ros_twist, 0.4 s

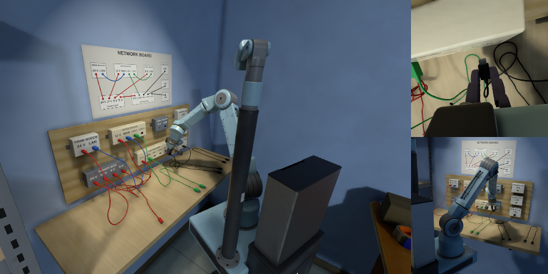R 599 131 974, 40 16 -90, 36 -93 0, 16. Base. Camera -395 556 1496, 76 -54 -36, -56 -83 6

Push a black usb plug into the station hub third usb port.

twist: {linear: {x: 0.007, y: 0.002, z: -0.002}, angular: {x: -0.01, y: 0.01, z: 0.02}}
gripper: {position: 0.000}
cmd_vel: {linear: {x: 0.000, y: 0.000}, angular: {z: 0.000}}
